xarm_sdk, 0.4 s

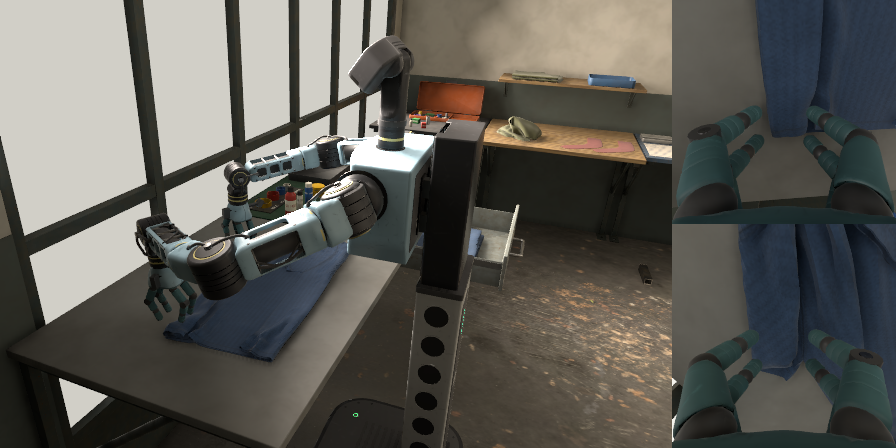R 558 -144 796, 3 -2 -100, -88 47 -4, 51, tips 19 -34 131, 19 33 131, -19 33 131, -19 -33 131. L 505 263 791, -12 0 -99, -99 -5 12, 45, tips 19 31 131, 19 -31 131, -19 -31 131, -19 31 131. Base. Camera -223 1137 1512, 31 -86 -40, -94 -35 3
right.set_servo_cartesian([558.2, -144.4, 796.1, -178.0, 0.0, -117.8])
right.set_gripper_position(385)
right.move_thumb(18.8, -33.6, 130.8)
right.move_index(18.6, 33.2, 130.5)
right.move_middle(-18.6, 33.0, 130.9)
right.move_ring(-18.6, -33.5, 130.9)
left.set_servo_cartesian([504.6, 262.9, 791.3, 173.2, 0.1, -87.0])
left.set_gripper_position(345)
left.move_thumb(18.8, 31.0, 130.7)
left.move_index(18.6, -30.6, 130.6)
left.move_middle(-18.6, -30.9, 131.3)
left.move_ring(-18.6, 30.9, 130.6)
base.move(0.0, 0.0, 0.0)

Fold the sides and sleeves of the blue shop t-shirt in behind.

right.set_servo_cartesian([559.4, -144.3, 772.6, -178.0, -0.1, -117.3])
right.set_gripper_position(387)
right.move_thumb(18.8, -33.7, 130.7)
right.move_index(18.6, 33.6, 130.6)
right.move_middle(-18.6, 33.4, 130.9)
right.move_ring(-18.6, -33.9, 130.9)
left.set_servo_cartesian([506.3, 263.6, 770.9, 173.3, 0.2, -87.0])
left.set_gripper_position(348)
left.move_thumb(18.8, 31.7, 131.0)
left.move_index(18.6, -31.0, 130.6)
left.move_middle(-18.6, -31.0, 130.6)
left.move_ring(-18.6, 31.2, 130.7)
base.move(-0.2, -0.1, 0.0)
